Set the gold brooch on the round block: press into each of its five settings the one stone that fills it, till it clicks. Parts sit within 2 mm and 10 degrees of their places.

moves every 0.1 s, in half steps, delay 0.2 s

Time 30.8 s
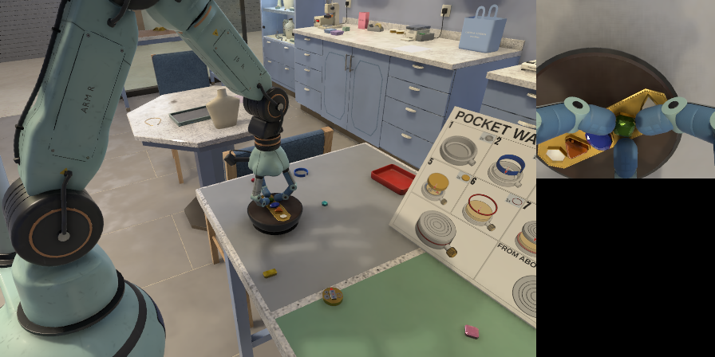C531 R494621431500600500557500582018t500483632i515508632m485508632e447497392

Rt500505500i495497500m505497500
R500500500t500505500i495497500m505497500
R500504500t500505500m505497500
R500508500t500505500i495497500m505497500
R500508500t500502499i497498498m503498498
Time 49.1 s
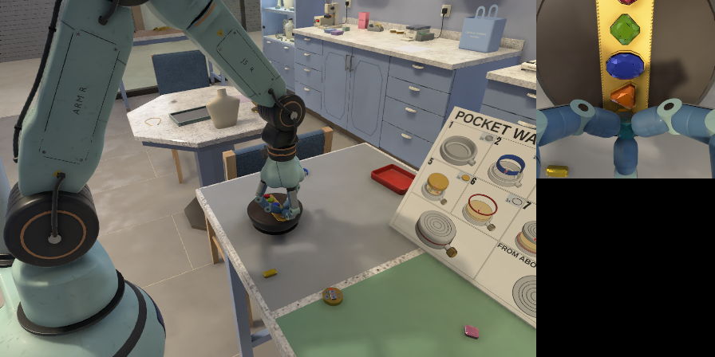C531 R502621415499600500600501491011t500487632i512507632m488507632e449495386

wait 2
R500500500
hold
Ri498499499
Rt500501500i499500500m501499500
Rt500499500i501501500m499501500
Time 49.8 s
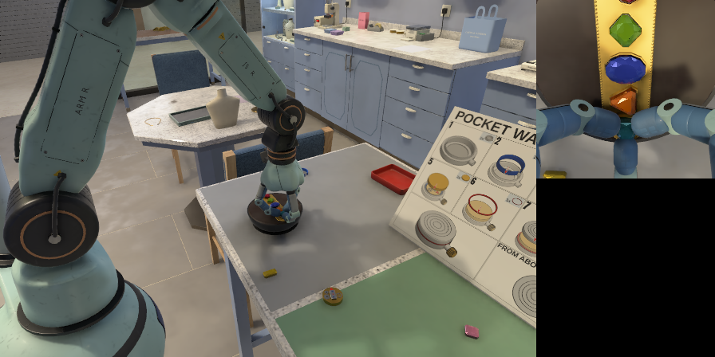C531 R502622415499600500600500491011t500487632i512507632m488507632e450496387

Rt500497500i502501500m498501500
hold
hold
Rt500499500
R500494500t500499500m499501500
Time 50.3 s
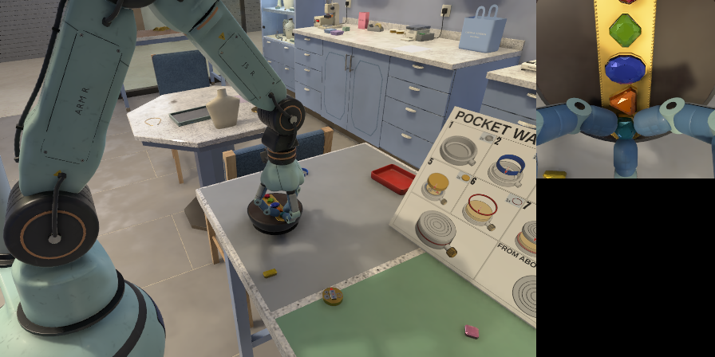C531 R502622415500600500600500491015t500484632i514508632m487508632e450496387

R500488500t500505501i496498501m504498501
R500488500m503498501
R500492500m504498500
Rt500505500i495498500m505497500
Rt500505500i495497500
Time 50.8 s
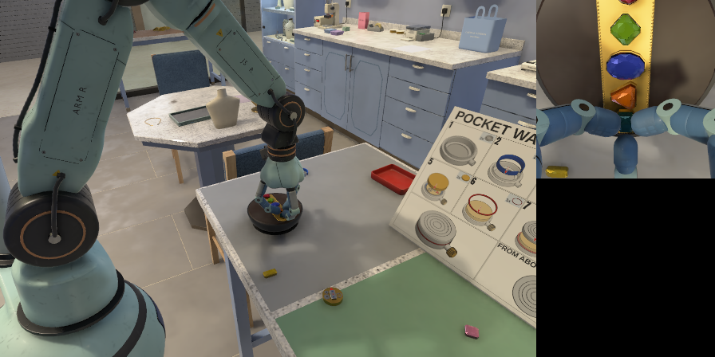C531 R502620415500600500600500491009t500488633i511506633m489507633e449495386

R500504500t500505500m504497500
R500506500t500505500i495497500m505497500
R500508500t500502498i497498498m503498498
R500508500t500503498i496498497m504498497
R500510500
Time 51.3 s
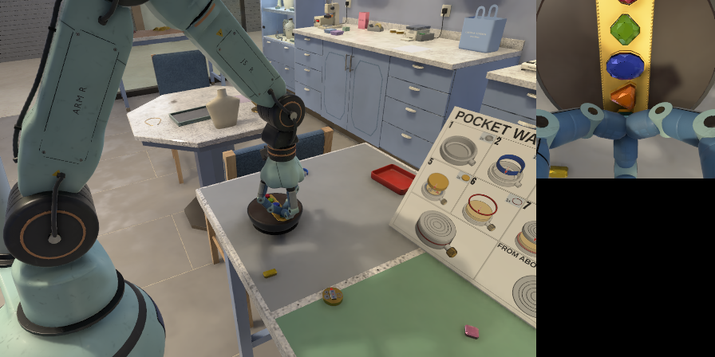C531 R502620415500600500600500491000t500493634i507504634m493504634e449495386

hold
hold
R497486497502500496500
R492464494503500492500i496498498
R484438490511500482500t500495502i503501501m497502501
R475424487517500474500t500486505i516509505m484509505
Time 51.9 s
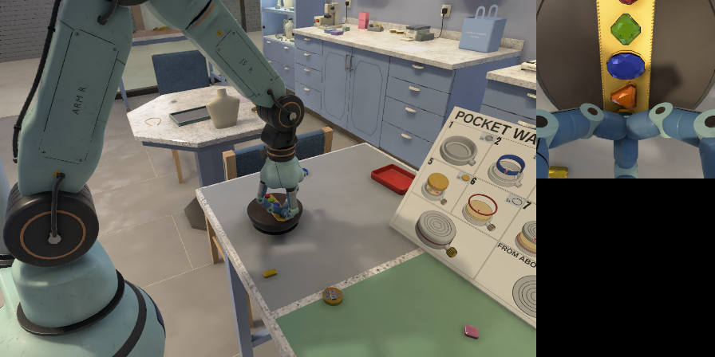C531 R502620415500600500600500491000t500493633i507504633m493504633e448495385

R473422484519500467500t500474506i523513506m477513506
R471426483521500466500t500476504i523513505m477513505
R468432482519500470500t500482502
R469442480513500478500i507504501m493504501
R474462483508500488500
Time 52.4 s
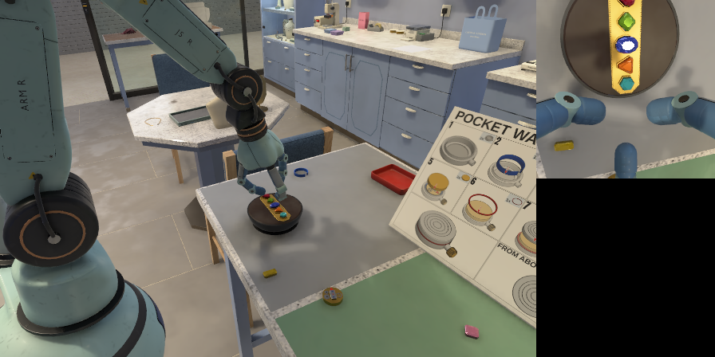C531 R496600412526595515596476489043t500471639i526515639m474515639e421485370

R479480489t500498501
R489492494t500500499
R496498498t500500499
hold
hold
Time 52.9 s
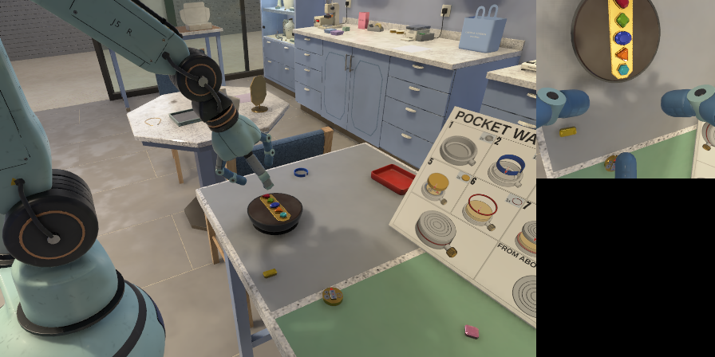C531 R490590408536591522593466487059t500462640i532519640m467519640e404484361

Rt500500501
hold
hold
hold
hold
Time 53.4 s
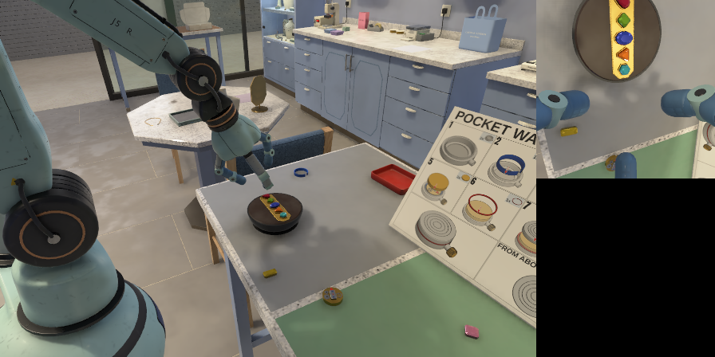C531 R490590408536591522593466487059t500462640i532519640m467519640e404484361

hold
hold
hold
hold
hold
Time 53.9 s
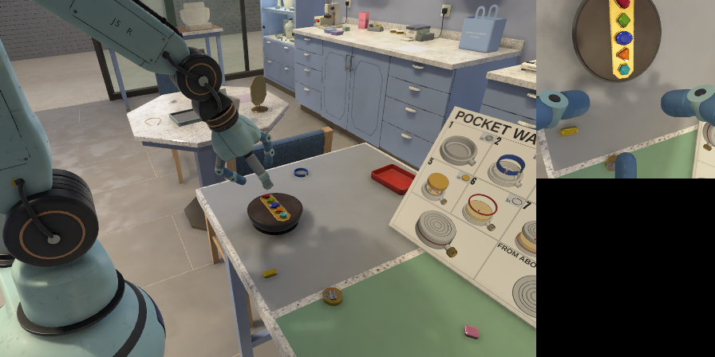C531 R490590408536591522593466487059t500462640i532519640m467519640e404484361

done
